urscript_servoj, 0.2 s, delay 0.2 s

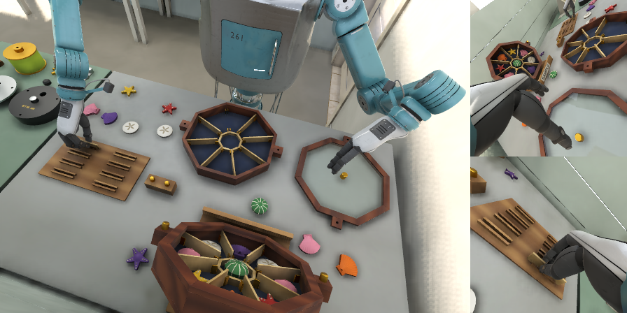R joints 110 62 -123 94 63 -37 51, 588 -383 31, 0 0 -100, 100 -3 0, 0, tips 15 40 124, 21 54 125, 4 54 126. L joints 37 40 10 108 69 -105 -26, 480 354 132, 0 0 -100, -71 71 0, 96, tips 15 12 123, 21 -106 124, 4 -106 125. Torso joints 247. Base. Camera 886 115 629, -54 -8 -84, -26 96 7
servoj([1.9236, 1.0857, -2.1391, 1.6337, 1.0955, -0.6481, 0.8896]) # right
rq_move(255) # right
set_thumb([0.015, 0.040, 0.124]) # right
set_index([0.021, 0.054, 0.125]) # right
set_middle([0.004, 0.054, 0.126]) # right
servoj([0.6533, 0.7062, 0.1775, 1.8902, 1.2015, -1.8413, -0.4548]) # left
rq_move(0) # left
set_thumb([0.015, 0.012, 0.123]) # left
set_index([0.021, -0.106, 0.124]) # left
set_middle([0.004, -0.106, 0.125]) # left
set_torso([0.247])
set_base([0.000, 0.000, 0.0000])

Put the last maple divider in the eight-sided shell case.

servoj([2.0677, 1.1487, -2.1153, 1.6729, 1.4517, -0.6877, 0.3904]) # right
set_thumb([0.017, 0.056, 0.118]) # right
set_index([0.020, 0.044, 0.121]) # right
set_middle([0.004, 0.047, 0.123]) # right
servoj([0.6502, 0.7049, 0.1764, 1.8884, 1.1990, -1.8384, -0.4576]) # left
set_torso([0.248])
